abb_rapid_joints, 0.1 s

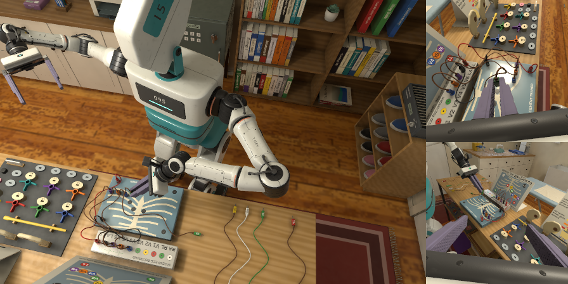R joints 138 115 -100 98 -42 100 -54, 309 -431 352, 42 79 -44, 88 -47 0, 128. L joints 102 51 -108 135 -123 42 47, 424 37 177, 43 -56 -70, -79 -61 0, 11. Torso joints 318. Base. Camera 639 459 1145, -48 -24 -84, -47 88 2
T_ROB_R: MoveAbsJ [138.3,114.9,-100.1,97.8,-42.4,99.7,-54.5], vmax, fine, tool0;
T_ROB_R: g_MoveTo 128.0;
T_ROB_L: MoveAbsJ [101.8,51.4,-107.9,135.2,-123.3,42.4,47.2], vmax, fine, tool0;
T_ROB_L: g_MoveTo 10.8;
Set_torso [317.5];
Set_base [0.0,0.0,0.0];

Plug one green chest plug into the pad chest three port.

T_ROB_R: MoveAbsJ [138.3,115.0,-100.1,97.8,-42.3,99.7,-54.5], vmax, fine, tool0;
T_ROB_L: MoveAbsJ [93.0,44.6,-107.1,132.1,-135.5,44.4,54.9], vmax, fine, tool0;
T_ROB_L: g_MoveTo 0.0;
Set_base [0.1,-0.1,0.0];
